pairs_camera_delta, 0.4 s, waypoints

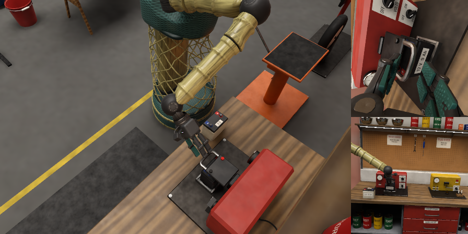R 110 138 1125, 53 80 26, -49 4 87, 44. Camera 1171, 1 -56 -83

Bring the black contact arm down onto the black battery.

position x=-36 y=-62 z=-28 rotation rx=+0.3 ry=-0.4 rz=+0.2 grip=+26
